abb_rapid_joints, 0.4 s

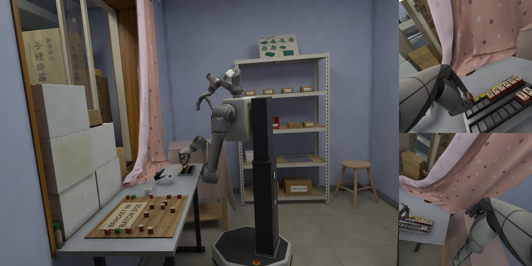R joints 87 90 -42 133 -85 93 -114, 407 -243 483, 0 0 -100, 100 0 0, 104, tips 9 -10 133, 25 112 135, 7 113 135, -11 113 131. L joints 11 11 -55 121 -29 -91 72, 492 22 95, 25 -16 -95, -94 -26 -21, 7, tips 16 -34 134, 17 -68 135, 7 -48 68, -11 -47 60. Torso joints 732. Base. Camera -475 1725 598, 43 -89 -14, -90 -42 -7
T_ROB_R: MoveAbsJ [87.5,90.1,-41.8,132.7,-84.6,92.7,-113.8], vmax, fine, tool0;
T_ROB_R: g_MoveTo 103.7;
T_ROB_R: Set_thumb [8.8,-10.0,133.1];
T_ROB_R: Set_index [24.9,112.3,134.9];
T_ROB_R: Set_middle [6.5,112.7,135.3];
T_ROB_R: Set_ring [-11.4,113.1,131.3];
T_ROB_L: MoveAbsJ [10.9,10.7,-55.1,121.1,-28.9,-91.5,71.7], vmax, fine, tool0;
T_ROB_L: g_MoveTo 7.5;
T_ROB_L: Set_thumb [15.9,-34.2,133.9];
T_ROB_L: Set_index [16.5,-67.6,135.1];
T_ROB_L: Set_middle [6.7,-48.1,68.0];
T_ROB_L: Set_ring [-10.7,-46.8,60.3];
Set_torso [732.2];
Set_base [0.0,0.0,0.0];

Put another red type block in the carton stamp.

T_ROB_R: MoveAbsJ [87.6,90.0,-41.8,132.8,-84.6,92.7,-113.5], vmax, fine, tool0;
T_ROB_R: Set_thumb [8.8,-9.9,133.1];
T_ROB_L: MoveAbsJ [13.8,4.5,-56.6,112.4,-33.5,-94.0,78.0], vmax, fine, tool0;
T_ROB_L: g_MoveTo 0.0;
T_ROB_L: Set_thumb [15.9,-54.3,127.1];
T_ROB_L: Set_index [19.9,-48.9,129.1];
T_ROB_L: Set_middle [6.6,-47.7,68.4];
T_ROB_L: Set_ring [-10.7,-46.2,60.4];
Set_base [0.1,-0.1,0.0];
